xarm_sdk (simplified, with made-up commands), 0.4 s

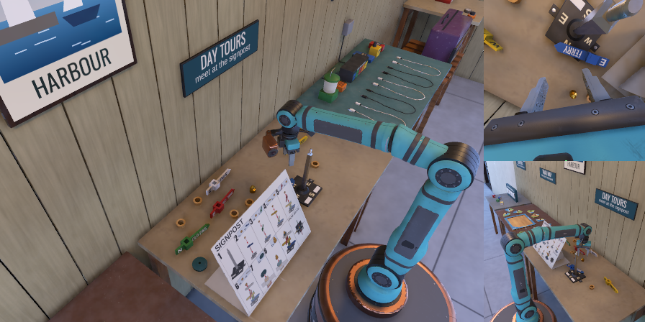R 581 3 176, -5 -5 -100, -78 63 0, 60. Base. Camera 93 991 1203, 42 -58 -70, -79 -61 2
arm.set_servo_cartesian([581.4, 3.2, 176.4, 179.9, -4.1, -129.0])
arm.set_gripper_position(460)
base.move(0.0, 0.0, 0.0)

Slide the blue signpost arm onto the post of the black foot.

arm.set_servo_cartesian([573.4, 43.6, 134.0, 179.9, -26.6, -146.2])
